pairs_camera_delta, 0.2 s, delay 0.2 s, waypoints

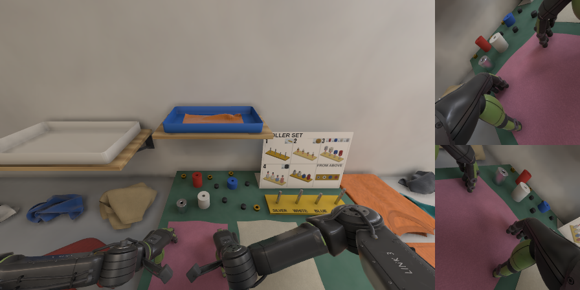R 11 381 521, 0 85 53, -22 -52 83, 85, tips 14 -3 125, 21 94 126, 4 99 126, -13 95 122, -28 96 106. L -176 379 524, 0 84 54, -27 52 -81, 82, tips 14 0 126, 21 -95 126, 4 -98 126, -12 -97 121, -28 -97 106. Base. Head 0 32. Camera 612, 0 -85 -52

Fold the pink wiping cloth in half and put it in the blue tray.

R: position x=+0 y=+1 z=+2 rotation rx=+0.1 ry=+0.1 rz=+0.0 grip=-15 thumb thumb_x=+1 thumb_y=+13 thumb_z=+1 index index_x=+0 index_y=-6 index_z=+0 middle middle_x=+0 middle_y=-3 middle_z=+0 ring ring_x=+0 ring_y=-2 ring_z=+0 little little_x=+0 little_y=-2 little_z=+1 | L: position x=+0 y=+1 z=+1 rotation rx=+0.4 ry=+0.1 rz=-0.1 grip=-11 thumb thumb_x=+1 thumb_y=-10 thumb_z=+1 index index_x=+0 index_y=+4 index_z=+1 middle middle_x=+0 middle_y=+3 middle_z=+0 ring ring_x=+0 ring_y=+2 ring_z=+0 little little_x=+0 little_y=+2 little_z=+1 | base forward=+0 left=+0 turn_left=+0.0 | head pan=+0.2 tilt=+0.0
